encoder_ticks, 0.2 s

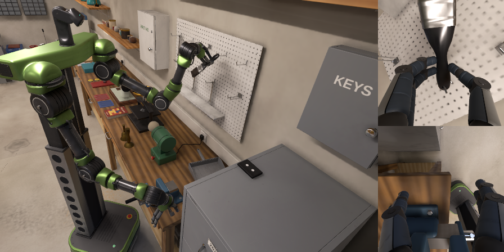R joints 7 14 76 35 -69 118, 600 -221 64, 1 0 -100, -65 -76 -1, 126, tips 0 -75 146, 12 74 147, -12 74 147. L joints 2 60 103 107 90 52, 666 430 746, 53 61 -59, -26 78 57, 19, tips 0 22 144, 12 -16 146, -12 -14 145. Torso joints 816. Camera 824 -922 1151, -16 82 -55, 97 23 6
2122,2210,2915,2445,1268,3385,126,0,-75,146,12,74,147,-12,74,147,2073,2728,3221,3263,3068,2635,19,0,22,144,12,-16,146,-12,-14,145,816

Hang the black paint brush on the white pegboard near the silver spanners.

2122,2210,2915,2445,1268,3385,126,0,-75,146,12,74,147,-12,74,147,2059,2669,3232,3189,3012,2807,5,0,-4,134,12,7,135,-12,8,135,816
